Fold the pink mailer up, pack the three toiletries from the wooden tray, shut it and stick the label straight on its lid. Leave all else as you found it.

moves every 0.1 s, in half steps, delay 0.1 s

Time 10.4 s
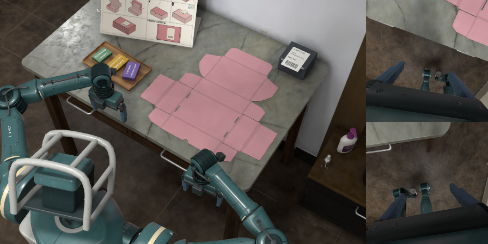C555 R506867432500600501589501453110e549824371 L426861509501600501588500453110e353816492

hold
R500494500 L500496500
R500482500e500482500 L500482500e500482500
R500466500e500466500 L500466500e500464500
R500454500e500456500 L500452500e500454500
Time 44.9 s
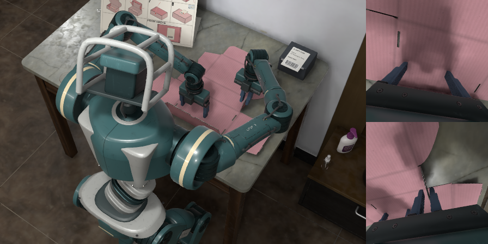C555 R548882540486598485582503443015e565817474 L501894537501600500582499443095e440802562

R500502504
hold
hold
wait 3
R502504504
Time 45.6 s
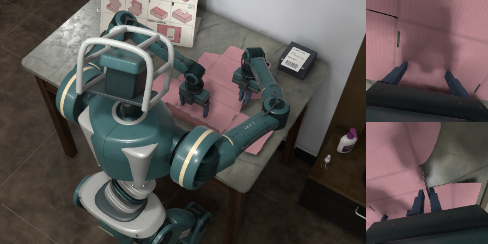C555 R548882541488598483582500443015e563816477 L501894537501600500582499443095e440802562

hold
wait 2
R501502502500500500497
hold
hold
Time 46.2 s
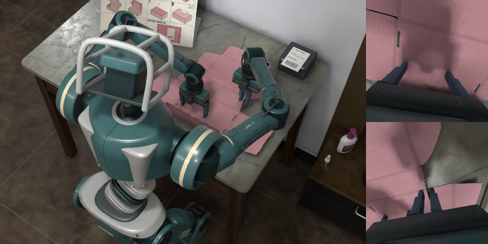C555 R548882541489598483582500443015e563816477 L501894537501600500582499443095e440802562

R503502501498500501497
hold
R501502502500500500497
hold
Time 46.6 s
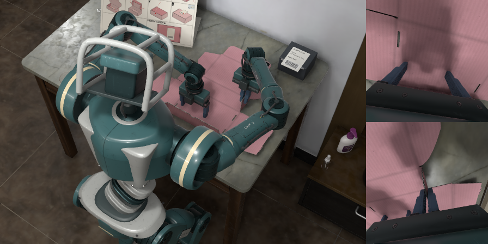C555 R548882541488598483582500443007e562816477 L501894537501600500582499443095e440802562

hold
R498500495
R490496483
R480496472e519492478
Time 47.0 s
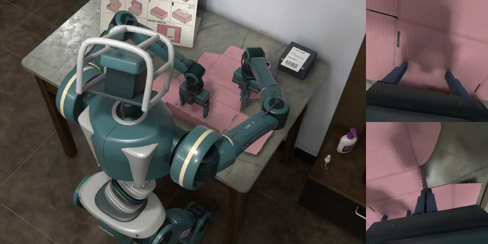C555 R548882541489598484582500443003e563816477 L501894537501600499582499443095e440802562

R476498467e519490478
R473502466502498499500
R472508467507496497500
R471516465514496492508
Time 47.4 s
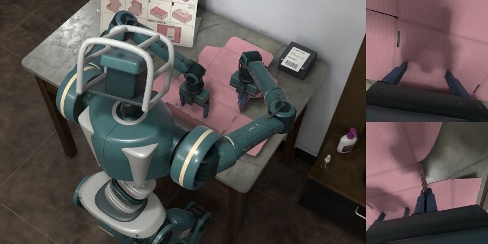C555 R545881536491599487581499442003e568814471 L502894537501600499582499442095e440802562

R471524465518496487508
R475532470524496485500
R479536472524498485500
R480540476525498487500
